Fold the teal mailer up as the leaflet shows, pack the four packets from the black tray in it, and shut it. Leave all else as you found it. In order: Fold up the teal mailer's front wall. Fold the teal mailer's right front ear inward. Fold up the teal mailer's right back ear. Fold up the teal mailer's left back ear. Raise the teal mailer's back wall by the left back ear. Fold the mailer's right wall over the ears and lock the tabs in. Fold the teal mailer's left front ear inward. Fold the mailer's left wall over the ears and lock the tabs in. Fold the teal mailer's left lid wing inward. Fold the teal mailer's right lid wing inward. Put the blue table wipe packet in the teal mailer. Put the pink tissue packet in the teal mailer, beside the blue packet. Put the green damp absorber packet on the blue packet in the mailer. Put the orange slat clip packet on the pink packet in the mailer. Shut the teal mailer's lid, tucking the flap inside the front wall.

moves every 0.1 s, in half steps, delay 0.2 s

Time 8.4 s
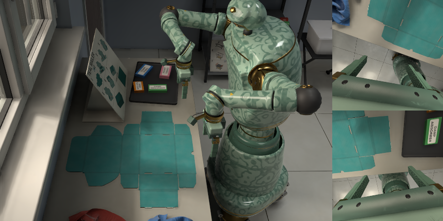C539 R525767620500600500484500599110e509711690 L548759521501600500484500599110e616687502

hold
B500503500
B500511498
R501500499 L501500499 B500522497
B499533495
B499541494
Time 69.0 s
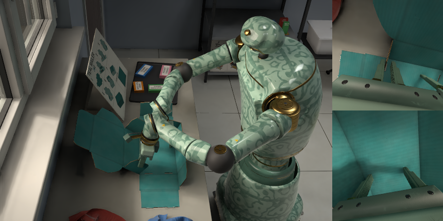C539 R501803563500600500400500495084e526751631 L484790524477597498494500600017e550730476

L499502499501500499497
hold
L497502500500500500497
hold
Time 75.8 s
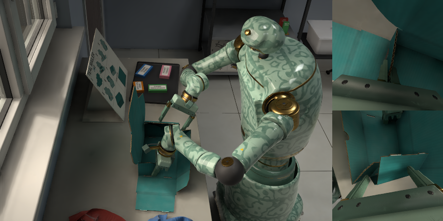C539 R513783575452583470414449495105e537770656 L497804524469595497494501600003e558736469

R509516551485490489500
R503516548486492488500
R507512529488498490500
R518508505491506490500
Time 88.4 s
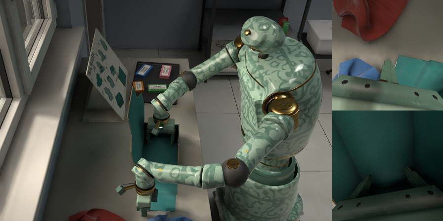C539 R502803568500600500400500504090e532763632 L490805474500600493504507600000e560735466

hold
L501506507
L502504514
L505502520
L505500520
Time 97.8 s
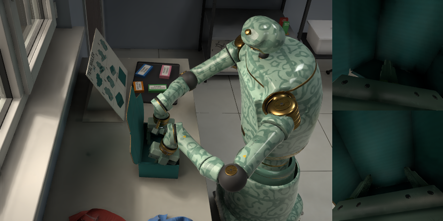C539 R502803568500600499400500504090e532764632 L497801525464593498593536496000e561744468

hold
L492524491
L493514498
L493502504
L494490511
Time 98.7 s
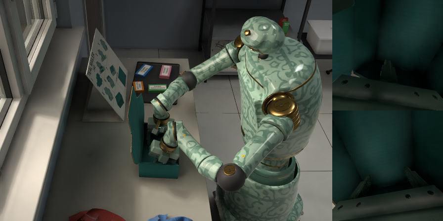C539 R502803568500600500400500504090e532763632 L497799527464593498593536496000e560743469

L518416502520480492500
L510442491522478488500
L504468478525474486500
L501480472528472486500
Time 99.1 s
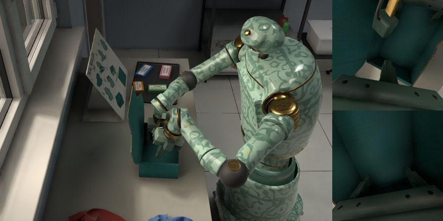C539 R502803568500600500400500504090e532763632 L501781528465594505593534511000e560735466

L501482472528472486500
L500482470526472484500
L500482470526474484500
L501482469525474486500
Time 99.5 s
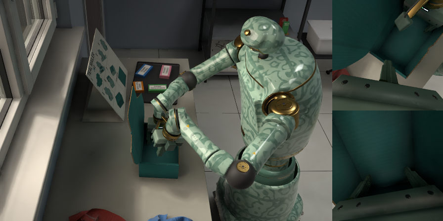C539 R502803568500600500400500504090e532763632 L502776523473595516592521534000e565732461

L501482472526472487500
L500482470526472487500
L497484470525472486500
L490488468525474483500
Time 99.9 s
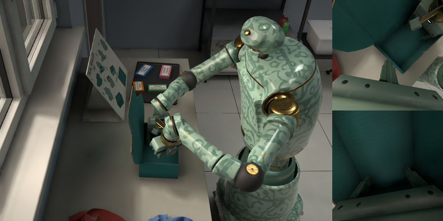C539 R502803568500600500400500504090e532763632 L502772518478594527585505552000e571730457

L480490469526474481500
L469494466526476481500
L463498466526476481500
L463498466526476481500
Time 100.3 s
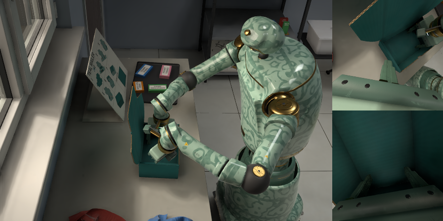C539 R502803568500600500400500504090e532763632 L501769512482590539573485567000e574730455

L462498464524476481500
L461498466524476481500
L459498467525476480500
L453498472525476480500
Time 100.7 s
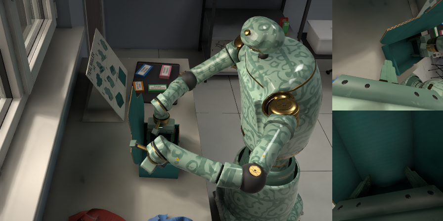C539 R502803568500600500400500504090e532763632 L493768504486583554554461574000e571731457

L444500483522476480500
L429500497521476478500
L426500513519478477500
L449502551512484484500e448516556
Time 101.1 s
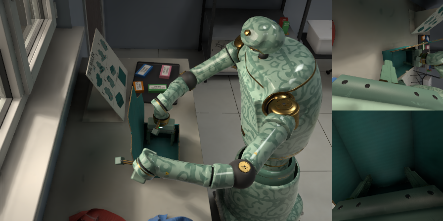C539 R502803568500600500400500504090e532763632 L484767498487574566534441573000e563731463

L482504578503492492500e491528517
L514502557500496497500e521524481
L533502521e540514464
L554504505e555512453
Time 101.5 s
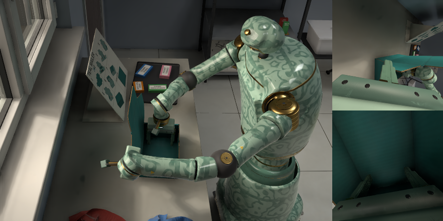C539 R502803568500600500400500504090e532763632 L474767508488569571518431570000e553733473

L563506507e560510450
L564506520
L559506535
L547504552
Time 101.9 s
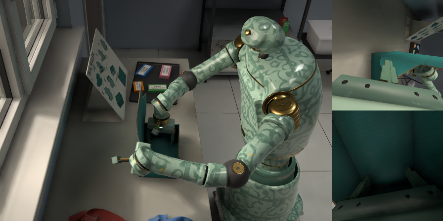C539 R502803568500600500400500504090e532763632 L484767510487569571517431570000e563736464

L531502561
L510502567
L491500568
L473502565
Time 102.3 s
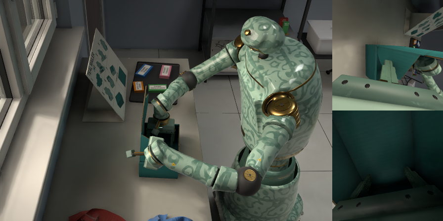C539 R502803568500600500400500504090e532763632 L494767519487569571517431571000e570737459

L462502559
L455502546
L456500535
L469500517
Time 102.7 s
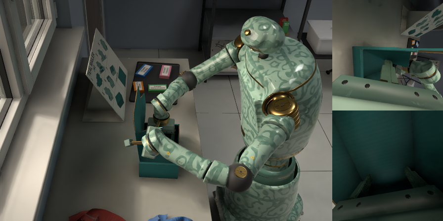C539 R502803568500600500400500504090e532763632 L490767532488569571517431570000e563738465

hold
L496502498
hold
hold
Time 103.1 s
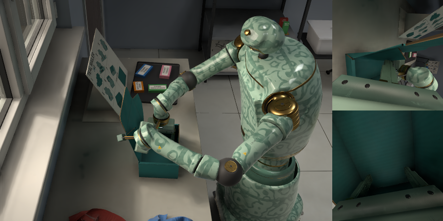C539 R502803568500600500400500504090e532763632 L484767537488569571518431570000e557739470

hold
L496502498
L493504498
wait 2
L504502499
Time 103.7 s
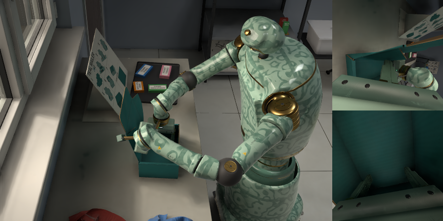C539 R502803568500600500400500504090e532763632 L484768537488569571518431570000e557739470

L533500492
L567496485
L587494480
L589496482499500499509
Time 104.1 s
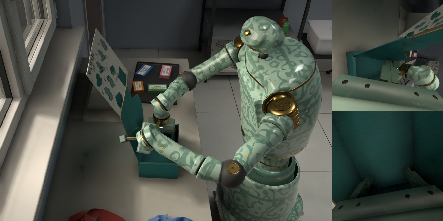C539 R502803568500600500400500504090e532763632 L488767536488569571518431570000e559739468

L577502487494500497500
R501514501 L563510494487500495518
R501480499499506499500 L541520506478498490500
R499440496499512499500 L523528514468496489518
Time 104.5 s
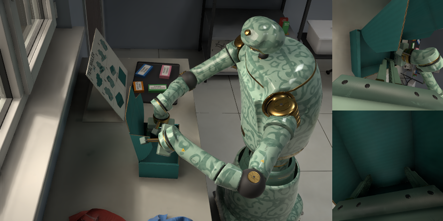C539 R502803568500600500400500504090e532763632 L504766533487571570517432572008e573737458

R497406494497514500500 L516530521462496488500
R500398494496516501494 L516530521462496488510
R500410500494518500500e475442512 L509536519462496488500
R500426508492520500479 L502544520462496488507
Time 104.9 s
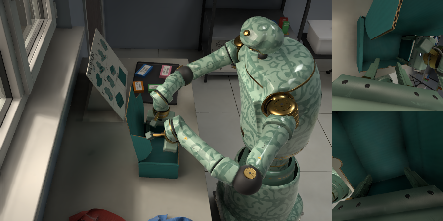C539 R502790567500600498401500512090e528756633 L510772535491586550510450586055e570734458

R500450521484524501500 L498548521461496490500
R501470531481530503483 L495552521462498491507
R501480537480532502500 L493560522462498494500
R503480536480532502484 L492568521463498495500
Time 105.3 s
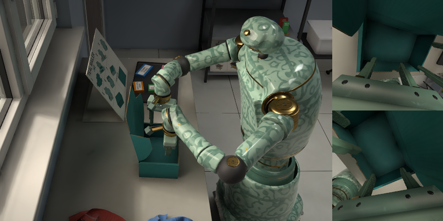C539 R502776569498599490404500528055e523747638 L511781539497597525505475597069e559732467

R503480536479532503500e510520559 L494576514470500497500
R501480537480534505483e514522557 L497580508480500499500
R501482537480532505500 L498570504
R503482536480532505482 L501552501
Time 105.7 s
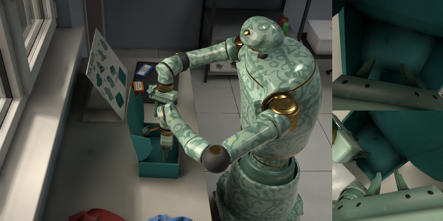C539 R502772577491597476413504549022e524750651 L509796543500600502504498600069e548733479

R503482536480532502500 L501536501
R500482535480532502500 L500528500
R485488538478530496500 L500526500
R471496537478526488500
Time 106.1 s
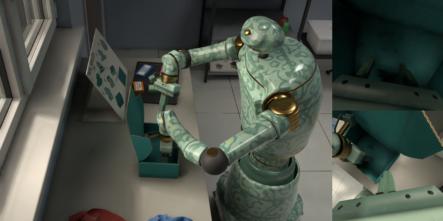C539 R503767584481592466427510567000e528753663 L509805543500600500504500600068e547739482

R464500535477524483500e525526534
R463498534475524482500e526528528
R463500534474522483500
R462500535474524483500
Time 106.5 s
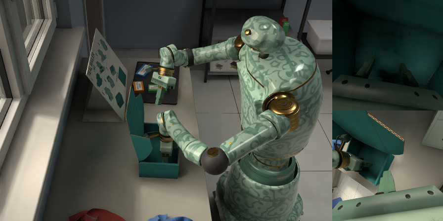C539 R498766592480587454442527577000e533757672 L509805543500600500504500600068e547739482

R463500536475524482500
R460498534475524482500
R452500525475524482500
R441500516477524481500
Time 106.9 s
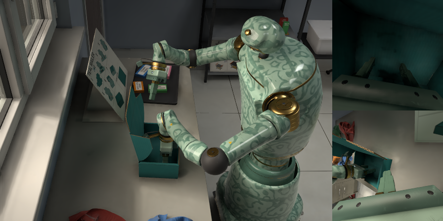C539 R491766600482579442461548578000e539762677 L509805543500600500504500600068e547739482

R430500504478522479500
R427502491481522479500e479502462
R450502454488516487500e476504446
R480502424495508494500e477504442
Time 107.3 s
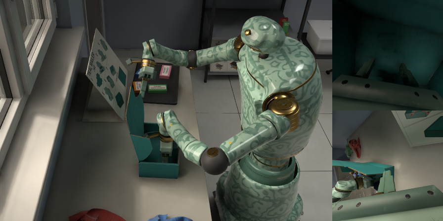C539 R480765603483572433479564574000e539763677 L509805543500600500504500600068e547739482

R509498438e490506466
R530500473
R544502495
R551502497
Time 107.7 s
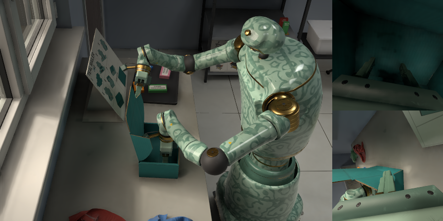C539 R475765592483569430489569571000e535763667 L509805543500600500504500600068e547739482

R553502490
R555500480
R550500466
R540498452e501512477
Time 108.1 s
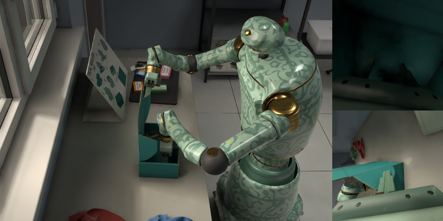C539 R485765591482569430488569572000e539766672 L509805543500600500504500600068e547739482

R525500442
R510500437
R493502436
R479502438
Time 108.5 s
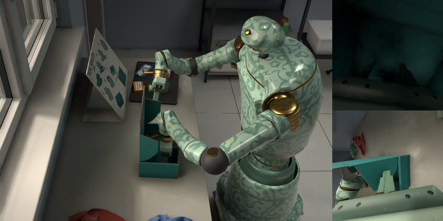C539 R494765580482570430488569572000e539768668 L509805543500600500504500600068e547739482

R467502443
R457502450
R454502464
R456502475
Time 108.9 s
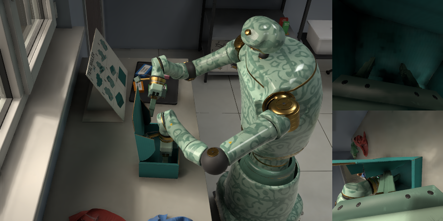C539 R490765569483570430488569572000e535767658 L509805543500600500504500600068e547739482

R469502487e494498476
hold
hold
hold
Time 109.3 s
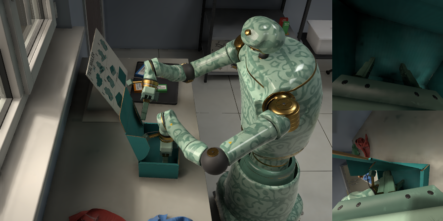C539 R483765564483569430488569571000e532765650 L509805543500600500504500600068e547739482

hold
hold
hold
R494504500
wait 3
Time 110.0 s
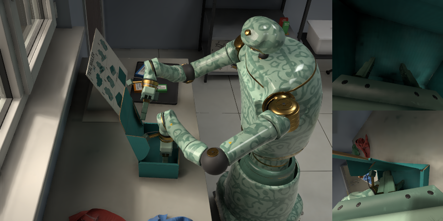C539 R483765564483569430488569571000e532765650 L509805543500600500504500600068e547739482

R528500504
R559496508
R574494513
R576494512
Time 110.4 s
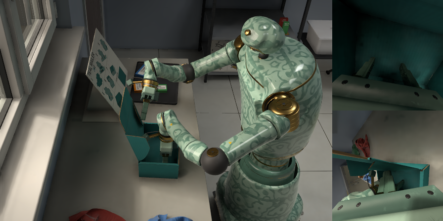C539 R485765564482569430488569571000e533766651 L509805543500600500504500600068e547739482

R575496511
R572498513501500499513e513510526 L501520499
R560504527514498495500e497486527 L504486499
R545508543529496493514e477456529 L506446497
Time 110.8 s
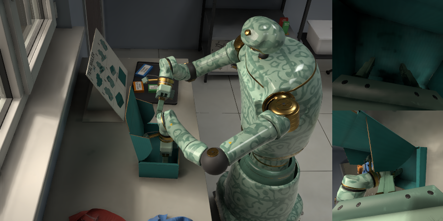C539 R501764567482569430488569571000e536768658 L509805543500600500504500600068e547739482

R539506551539494492500e466434528 L506408497
R539508554541494492513 L510398496
R536510554540494491500 L515402489500506500500
R536512554540496491513 L524410478500512500500
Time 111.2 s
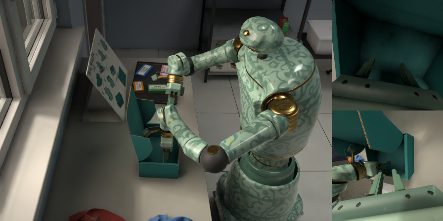C539 R511765574486580442489557582026e533762664 L510795543500600500504500600069e547733480

R537510553540496491500 L543420461500522500500
R537508553541494492513 L558430445499532499500
R536510554541494492500 L560442438500536497500
R534510555539496492509e486440502 L551452437500538497500
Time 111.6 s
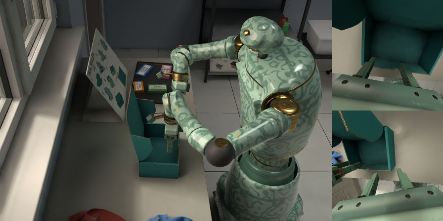C539 R518767584491592463489536593052e527747668 L513778540499600500510500600069e551721474

R528510561536494492500e492452510 L537464437499538499500
R515508567530490494500e500464521 L523474439499540499500
R489508583519482497500e519488550 L516480440499540499500
R467506595509474498500e536510575 L514480438499540499500
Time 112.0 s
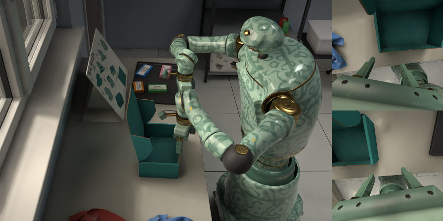C539 R526769596498600492487508599073e524735670 L524766525499600500538500593069e562717463

R457506604503472497500e548520586 L514480438499538499500
R454506604501472499500e551522580 L514480438499538499500
R454508604501472501500 L514482438499538501500
R456508603501472501500 L513482443499536501500
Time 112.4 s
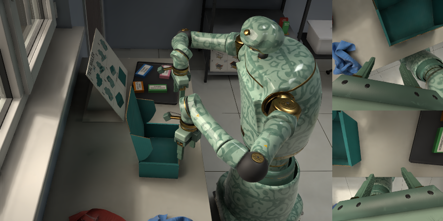C539 R521771614500600499471501596073e531736683 L527762513500600500562500578069e572718456

R454506604503472500500 L510488464499524499500
R453506605501472499500 L503494486
R454508604500472500500
R456508603501472501500
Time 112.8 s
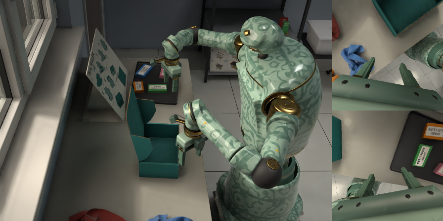C539 R512772636500600500452500588073e542739697 L529759501500600501579500561069e581718452

R456506603501472501500 L503500500
R454506601501472501500
R454506601501472501500
R454506601501472501500
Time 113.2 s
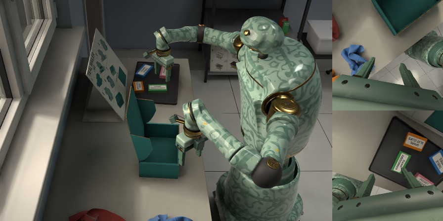C539 R503773654500600500437501578073e551741705 L529758501500600500579500561069e581718452

R454506604501472501500
R456508603500472500500
R454514601500474500500
R454522598501476501500
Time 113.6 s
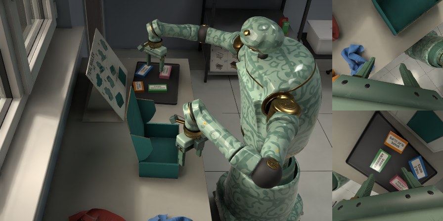C539 R494775675500600499423501564073e555742707 L529759501500600500579500561069e581718452

R457532596503478503500
R460536590503482500500
R476524557503490500500
R491510519
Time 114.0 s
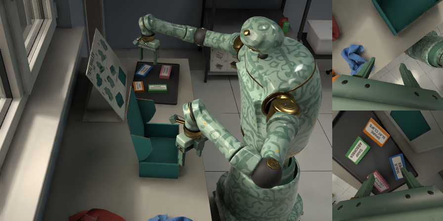C539 R484778696501600499412501548073e552746704 L529759501500600500579500561069e581718452

hold
hold
hold
hold
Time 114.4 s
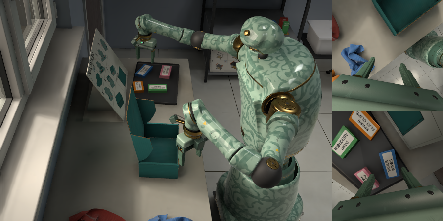C539 R480783706501600500409501542073e550747701 L529759501500600500579500561069e581718452

R503496500 L503498500
R504496499 L504498502
hold
R503498500 L503498500
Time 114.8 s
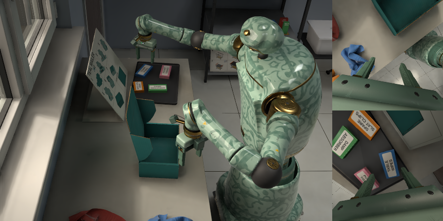C539 R480782706500600500410500543073e550747701 L529759501500600500579500561069e581718452

R501498501
hold
R501508504500498500496
R499540517500496500500
R496568525500494500500
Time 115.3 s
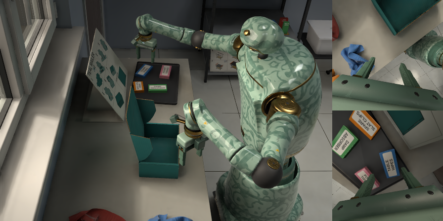C539 R481782706500600500410500543073e550747702 L530758501500600500579500561069e581718452

R498576518
R501566510
R503548503
R501532501
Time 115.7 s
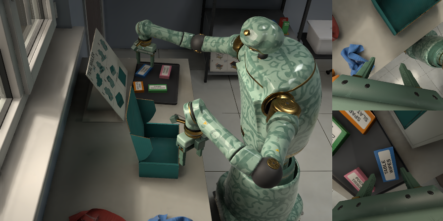C539 R480794710501600500408501540069e550752699 L530758502500600500579500561069e581718452

R500516500
hold
hold
R500498500500500500496
